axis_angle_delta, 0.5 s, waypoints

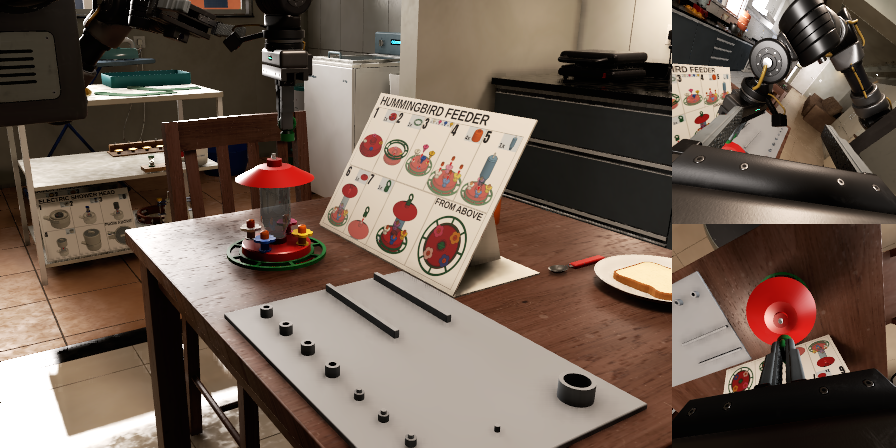R 513 -12 245, -1 0 -100, 28 96 0, 6. L 443 98 411, 11 -99 -7, -92 -13 36, 110. Base. Camera -110 -943 422, 59 75 -31, 78 -62 0

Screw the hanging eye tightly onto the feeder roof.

right position: -1.2 0.4 -0.4; rotation: -0.29 -0.52 -0.81 0.4; gripper: 0.0
left position: 0.0 0.0 0.0
